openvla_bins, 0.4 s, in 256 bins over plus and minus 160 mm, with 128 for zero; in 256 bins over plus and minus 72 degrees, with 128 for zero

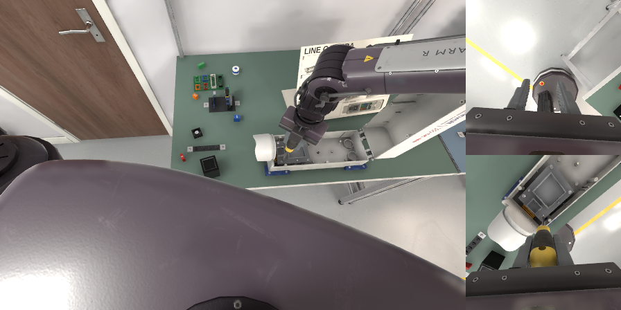R 184 -39 617, 0 41 91, 84 50 -23, 31. L -486 61 570, 0 41 91, 76 -59 27, 44. Base. Head 20 66. Camera 1600, 0 -41 -91

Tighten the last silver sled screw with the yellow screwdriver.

130 128 128 128 93 49 0 128 128 128 128 128 128 101 128 128 128 128 128
